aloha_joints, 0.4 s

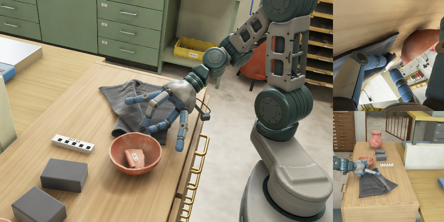R joints 64 -25 11 147 -61 14 -72, 468 -54 40, 50 69 -53, 31 43 85, 18, tips 0 -19 157, 116 0 144, 0 18 157, -118 0 143. Torso joints 531. Camera 312 588 578, 14 -79 -59, -96 -25 11
[1.116, -0.430, 0.186, 2.564, -1.062, 0.249, -1.261, 0.11, 0.000, -0.019, 0.157, 0.116, 0.000, 0.144, 0.000, 0.018, 0.157, -0.118, 0.000, 0.143, 0.531]

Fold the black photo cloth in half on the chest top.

[1.116, -0.430, 0.186, 2.564, -1.062, 0.249, -1.261, 0.14, 0.000, -0.021, 0.158, 0.124, 0.000, 0.138, 0.000, 0.021, 0.157, -0.124, 0.000, 0.138, 0.531]
